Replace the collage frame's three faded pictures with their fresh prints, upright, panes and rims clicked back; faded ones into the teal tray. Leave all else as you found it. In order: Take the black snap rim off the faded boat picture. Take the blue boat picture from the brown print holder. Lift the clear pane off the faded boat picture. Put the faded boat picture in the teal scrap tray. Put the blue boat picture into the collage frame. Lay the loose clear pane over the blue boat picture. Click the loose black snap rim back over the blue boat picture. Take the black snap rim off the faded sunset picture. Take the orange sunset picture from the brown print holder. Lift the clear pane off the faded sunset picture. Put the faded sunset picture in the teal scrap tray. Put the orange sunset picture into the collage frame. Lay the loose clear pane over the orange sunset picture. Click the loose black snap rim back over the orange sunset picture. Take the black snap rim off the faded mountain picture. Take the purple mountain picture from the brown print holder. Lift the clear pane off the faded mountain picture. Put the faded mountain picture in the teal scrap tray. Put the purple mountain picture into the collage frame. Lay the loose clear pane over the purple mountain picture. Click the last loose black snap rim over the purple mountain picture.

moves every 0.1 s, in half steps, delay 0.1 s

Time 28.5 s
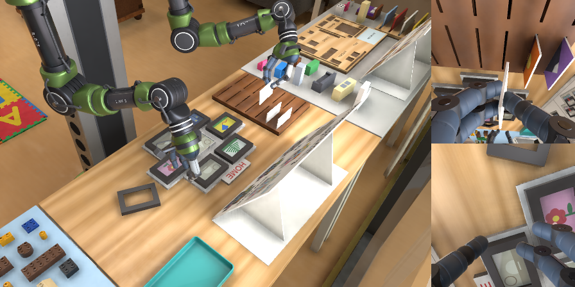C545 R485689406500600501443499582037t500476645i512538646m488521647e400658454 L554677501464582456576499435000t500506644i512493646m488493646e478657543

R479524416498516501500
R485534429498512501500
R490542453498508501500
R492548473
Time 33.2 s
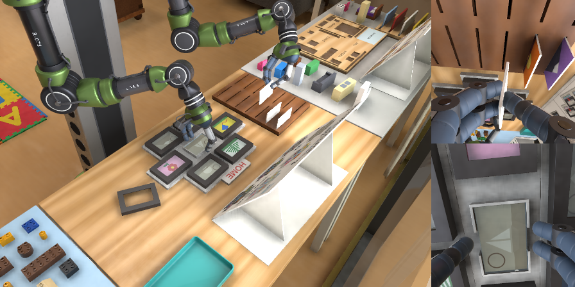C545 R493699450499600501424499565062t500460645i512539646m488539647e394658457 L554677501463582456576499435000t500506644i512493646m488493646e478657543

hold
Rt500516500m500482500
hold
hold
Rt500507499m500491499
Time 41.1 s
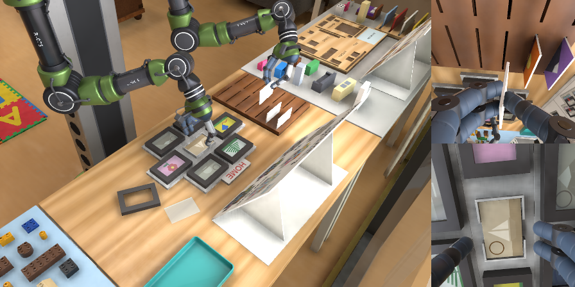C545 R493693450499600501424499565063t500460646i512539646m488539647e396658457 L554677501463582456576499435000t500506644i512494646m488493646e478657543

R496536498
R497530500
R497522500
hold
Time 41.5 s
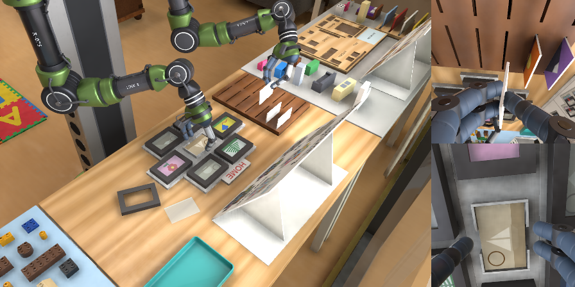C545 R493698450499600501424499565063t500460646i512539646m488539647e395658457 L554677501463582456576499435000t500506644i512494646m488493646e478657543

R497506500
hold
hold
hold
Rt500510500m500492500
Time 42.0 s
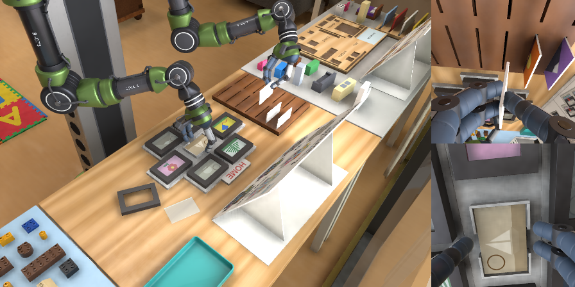C545 R492699449499600501424499565063t500460646i512539646m488539647e394658457 L554677501463582456576499435000t500506644i512494646m488493646e478657543

Rt500516500m500482500
Rt500515500
hold
Rm500494500
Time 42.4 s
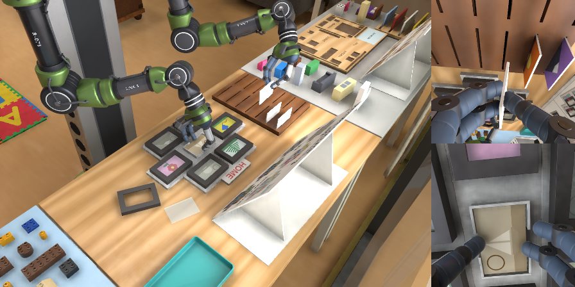C545 R492699450499600501424499565042t500474646i512539646m488526648e394658457 L554677501463582456576499435000t500506644i512494646m488493646e478657543

Rt500504499m500490498
Rt500506499m500486497
Rt500508498m500482495
Rt500510497m500479493
Rt500512497m500476491
R500500500500500500500t500514496m500474490
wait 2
R498494501
R498488501
R498478501
R498470497
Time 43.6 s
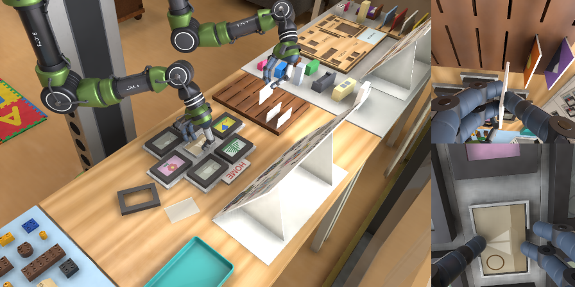C545 R492698450499600501424498565042t500474646i512539646m488526648e395658457 L554677501463582456576499435000t500506644i512494646m488493646e478657543

R496458488
R494450472500502500500
R489456438500508500500
R483468403500512500500 Lt500470482
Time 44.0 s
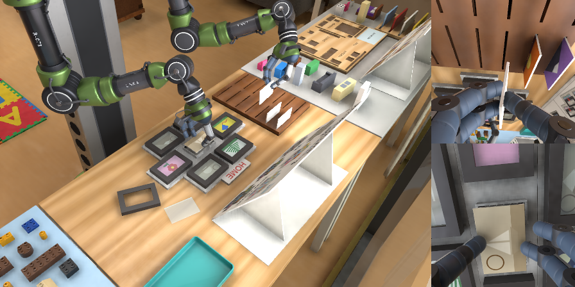C545 R492692447499600501424499565042t500473646i512539646m488525648e396658457 L554677501463582456576499435000t500506644i512494646m488493646e478657543

R476484374500516500500
R474492358500516500500
R472496352499518498500
R472498349497518500500
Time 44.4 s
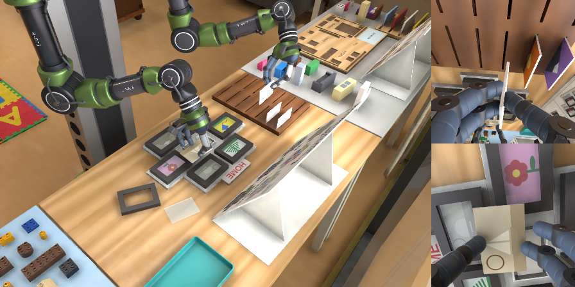C545 R489689428499600502429498571042t500473646i512539646m488525648e397658457 L554677501463582456576499435000t500507645i512494646m488493646e478657543

R472498349497518500500
R472498349497518500500
R472500349497518500500
R475498349497518500500
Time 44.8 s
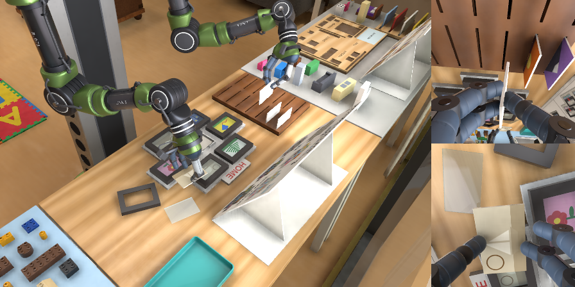C545 R486689404499600502437498577042t500473646i512539646m488525648e402658453 L554677501463582456576499435000t500507645i512494646m488493646e478657543

R479500348497518500500
R487498348497518500500
R499500348497518500500
R511498350498518501500
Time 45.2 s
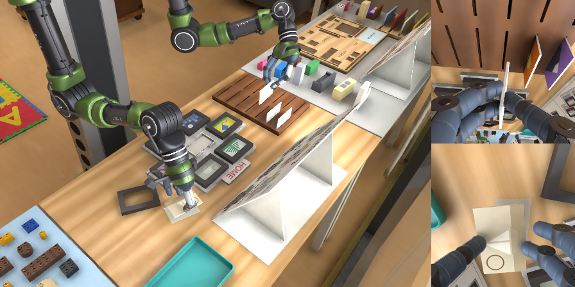C545 R483689380500600501445499583042t500473646i512539646m488525648e410656444 L554677501464582456576499435000t500507645i512494646m488493646e478657543

R525498352497518500500
R534498358499518498500
R537498373499516498500
R536498391499514498500
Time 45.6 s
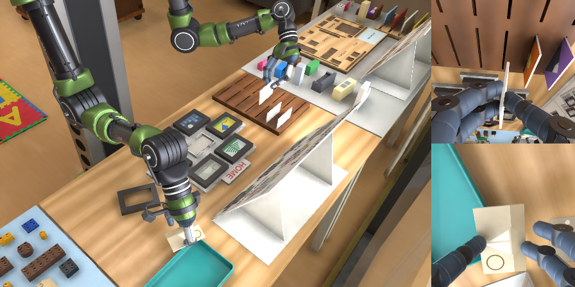C545 R487689357500600501453499588042t500473646i512539646m488525648e421650430 L554677501464582456576499435000t500507645i512494646m488493646e478657543

R531498417497510500500
R523498443497508500500
R512498469
hold
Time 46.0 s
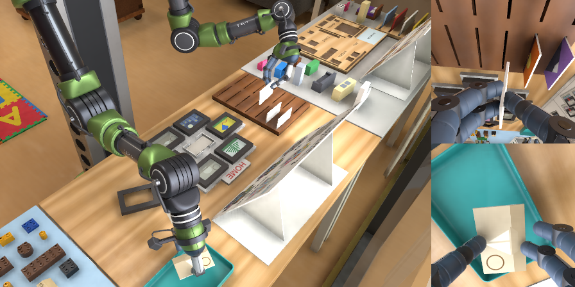C545 R492689344500600501458499591042t500473646i512539646m488525648e427645422 L554677501464582456576499435000t500507645i512494646m488493646e478657543

hold
R500498500
hold
hold
hold
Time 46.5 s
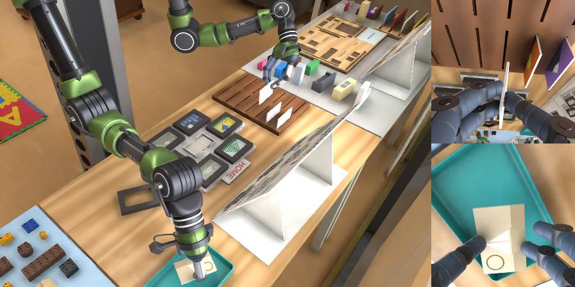C545 R493689342500600500459500591042t500473646i512539646m488525648e427645421 L554677501464582456576499435000t500507645i512494646m488493646e478657543

hold
hold
R500498503
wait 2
R497512502
R494528502503500500500
R494542502504500502500
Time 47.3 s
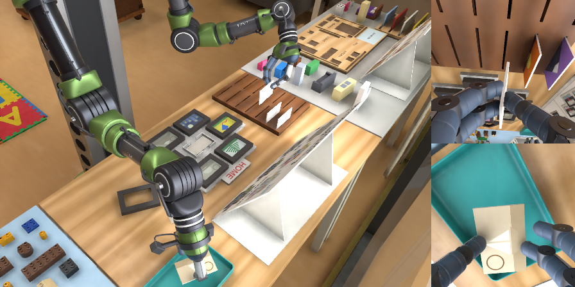C545 R493691343500600501459499591042t500473646i512539646m488525648e427645422 L554677501464582456576499435000t500507645i512494646m488493646e478657543

R494548502
R496546501503500500500
R497540502
R497530502
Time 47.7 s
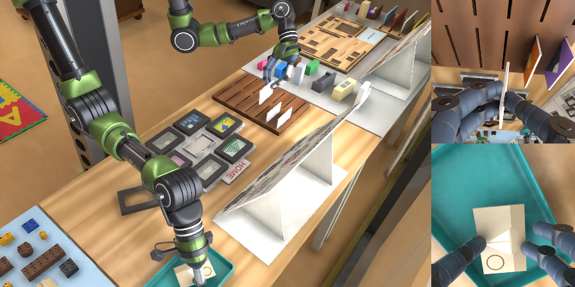C545 R492698343499600503459497591042t500473646i512539646m488525648e427645421 L554677501464582456576499435000t500507645i512494646m488493646e478657543

R497522502
hold
R498506501
hold
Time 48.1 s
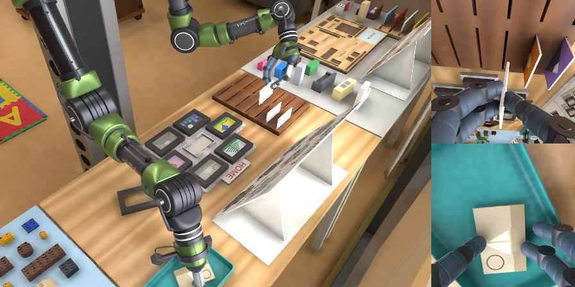C545 R492701343499600503459497591042t500473646i512539646m488525648e427645422 L554677501464582456576499435000t500507645i512494646m488493646e478657543

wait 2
Rt500502500m500497499
R498496501t500501500m500499500
R498488501t500499500i500501500m500501500
R498474501t500498500i500503500m500503500
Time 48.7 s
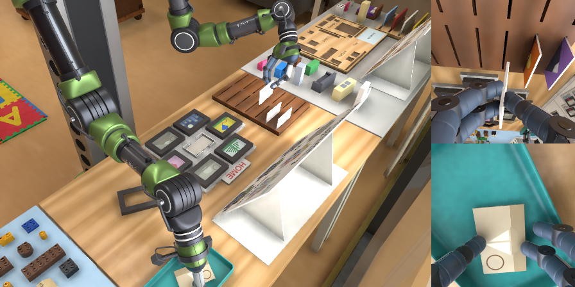C545 R492701343499600503459497591042t500473646i512539646m488526648e427645422 L554677501464582456576499435000t500507645i512494646m488493646e478657543

R497454502t500496500i500504500m500504500
R494438509t500487499i500510500m500514499
R487426532i500508500
R478424561i500504500m500509499
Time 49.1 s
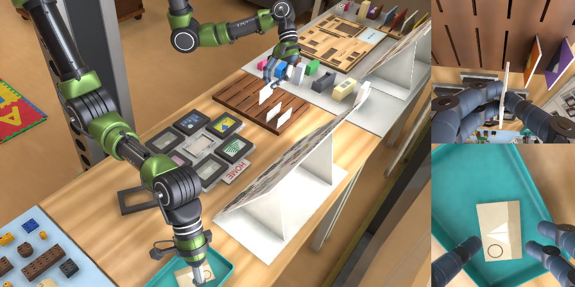C545 R492693344499600502459498591061t500463646i512547647m488536647e426645422 L554677501463582456576499435000t500507645i512494646m488493646e478657543

R466428592i500498500
R462436616500498500500i500495500
R462446630493492498500i500493500
R470454640487484492500i500493500
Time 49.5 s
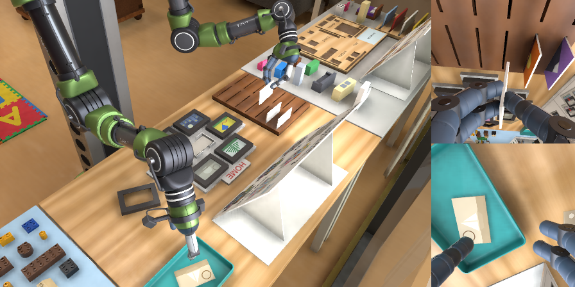C545 R487682360500600501458499591065t500460645i512544646m488539647e419651433 L554677501463582456576499435000t500507645i512494646m488493646e478657543

R484462646479476488500
R498468648474470485500 L499498498
R517476650471466484500 L492500489500498507500
R530482647470464483500 L485500476504498515500
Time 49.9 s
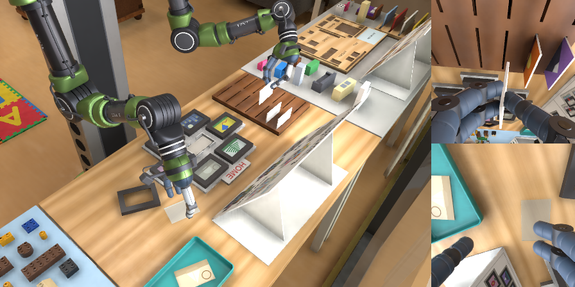C545 R486677383508599488446514583063t500460645i512540647m488539647e406657449 L554677500463582456576500435000t500507645i512494646m488493646e478657543

R541486646470464483500 L475502459508496527500
R546490643468464481500 L465504443511494534500
R549492643468464481500 L458506434511492542500
R551492642468464481500 L453506427512492546500
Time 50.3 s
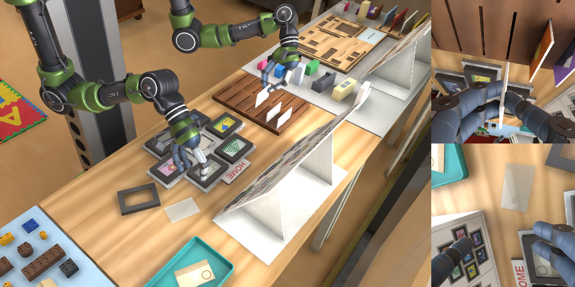C545 R493675405521594474434533567063t500460645i512539647m488539647e393658458 L549678493451577459577516438000t500507645i512494646m488493646e481656541

R551492642468464481500 L452504426513490548500
R551492642468464481500 L452504426513490548500
R551494642470464480500 L452506426513490548500
R551494642470464480500 L452506426513492548500
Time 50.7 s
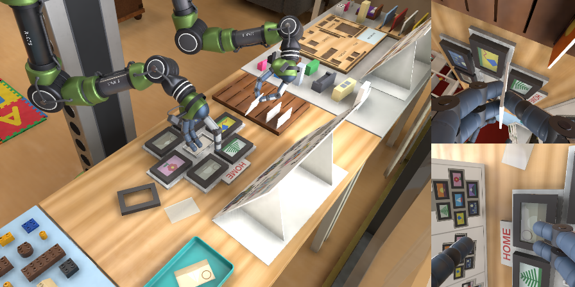C545 R501674427536586463427550546063t500460645i512539647m488539647e385658457 L541679481434564460572539443000t500507645i512494646m488493646e485655538

R551494639471464482500 L452508426515492546500
R549492636471466482500 L452508426513492545500
R545494624472468483500 L456506431512492543500
R540494607476472485500 L459506438511492539500
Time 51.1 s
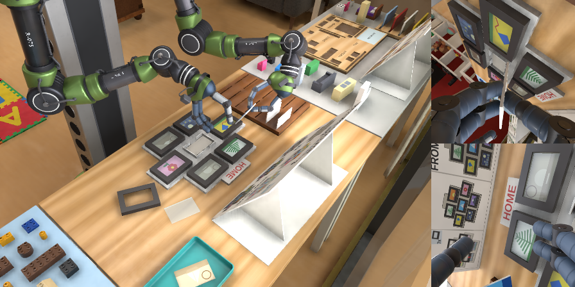C545 R509672448551575458426563523063t500460645i512539647m488539647e386658455 L534680469421548461562560450000t500507645i512494646m488493646e488654533

R529496583482478489500 L467504452508494531500
R520496557487484492500 L475502466507494522500
R511498534 L484500479
L492500489502498506500
